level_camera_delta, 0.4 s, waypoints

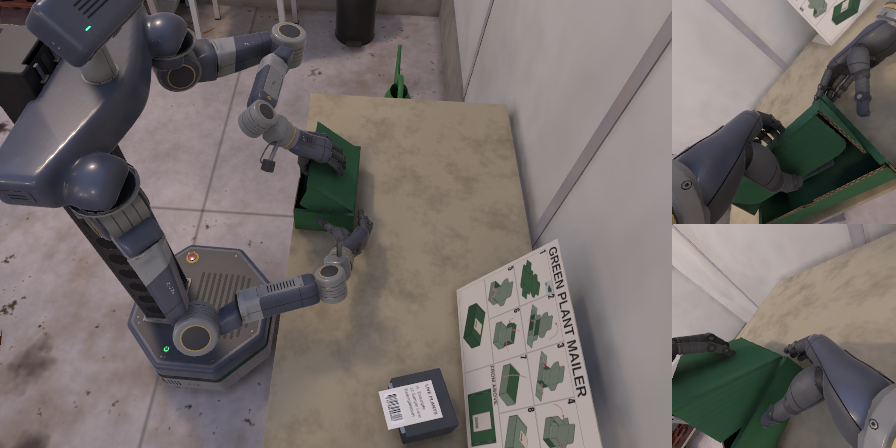R 28 1046 715, -39 31 87, 92 19 34, 96, tips 15 -11 123, 21 103 125, 4 104 125, -12 105 122, -28 102 104. L -23 990 825, 16 97 15, -98 15 10, 72, tips 15 -6 125, 20 -94 125, 4 -93 125, -13 -88 121, -28 -90 109. Base. Camera 1119, 1 83 55, 100 -1 0

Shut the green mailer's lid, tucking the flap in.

R500500500t500500500i500501500m500500500r500500500l499501500 L498506501501500499485t500496500i501506501m501503500r500501500l500500500 B500500500
